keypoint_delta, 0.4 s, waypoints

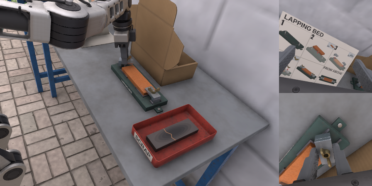R 4 427 692, 17 99 -3, 7 2 100, 28. L -412 114 1001, 85 37 37, 49 -32 -81, 110. Camera 1335, 9 65 76, 99 -14 0

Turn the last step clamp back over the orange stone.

R513502519465498500487499432 L499500500
